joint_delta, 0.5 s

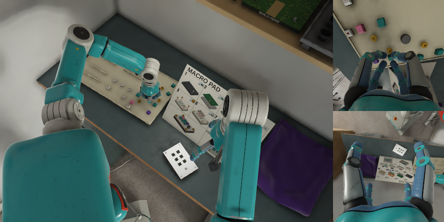R joints 122 17 -60 52 109 -115 -21, 419 35 559, 0 0 -100, -1 100 0, 126, tips 0 -73 123, 72 0 123, 0 72 123, -72 0 123. L joints 23 86 -49 103 -100 64 97, 344 513 79, -1 1 -100, 29 96 1, 18, tips 0 17 123, 14 0 122, 0 -14 122, -14 0 122. Torso joints 473. Base. Camera 194 -184 1245, 15 46 -88, 97 -25 4

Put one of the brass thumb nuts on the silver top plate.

L494462486459475484489503t500501500i503500501m500497501r497500501
